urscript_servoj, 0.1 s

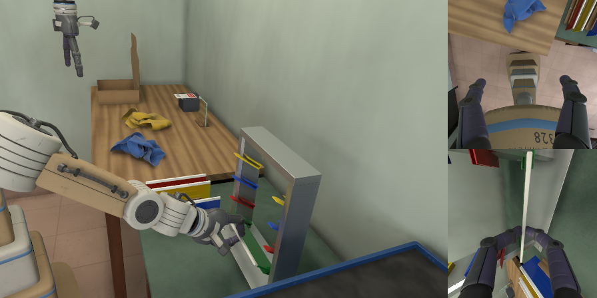R joints 76 69 -116 65 3 4 -72, 547 -603 58, 80 -3 -59, -58 15 -80, 0, tips 0 -6 145, 0 9 146. L joints 153 -15 -127 76 -43 70 -77, 346 1 354, 0 0 -100, 0 -100 0, 126, tips 0 75 146, 0 -74 147. Torso joints 491. Base. Camera 142 -1013 574, 56 70 -44, 80 -60 8
servoj([1.3330, 1.1979, -2.0328, 1.1345, 0.0542, 0.0632, -1.2539]) # right
rq_move(255) # right
set_thumb([0.000, -0.006, 0.145]) # right
set_index([0.000, 0.009, 0.146]) # right
servoj([2.6746, -0.2700, -2.2084, 1.3331, -0.7500, 1.2144, -1.3495]) # left
rq_move(0) # left
set_thumb([0.000, 0.075, 0.146]) # left
set_index([0.000, -0.074, 0.147]) # left
set_torso([0.491])
set_base([0.000, 0.000, 0.0000])

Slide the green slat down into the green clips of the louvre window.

servoj([1.2596, 1.0942, -2.0149, 0.9619, 0.0931, 0.1156, -1.2062]) # right
set_thumb([0.000, 0.021, 0.128]) # right
set_index([0.000, -0.031, 0.118]) # right
servoj([2.6752, -0.2725, -2.2096, 1.3297, -0.7496, 1.2179, -1.3500]) # left
set_base([0.000, 0.000, -0.0003])
